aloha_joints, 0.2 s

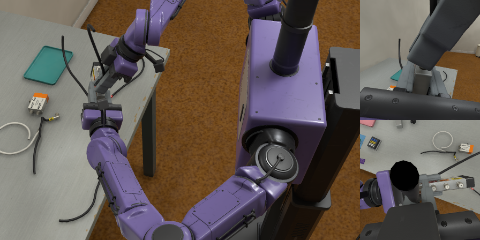R joints 156 10 52 109 -49 -50 74, 487 32 1155, 55 19 -81, 34 -94 2, 11. L joints 102 55 65 117 61 -23 23, 504 3 1110, 31 -95 0, -92 -30 -26, 24. Torso joints 764. Camera 231 833 2049, 4 -63 -78, -99 -11 4
[1.779, 0.952, 1.135, 2.042, 1.072, -0.398, 0.399, 0.26, 2.724, 0.181, 0.913, 1.906, -0.850, -0.881, 1.296, 0.11, 0.764]

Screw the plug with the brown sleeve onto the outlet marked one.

[1.776, 0.955, 1.136, 2.042, 1.073, -0.405, 0.399, 0.00, 2.723, 0.183, 0.917, 1.905, -0.841, -0.888, 1.292, 0.00, 0.764]
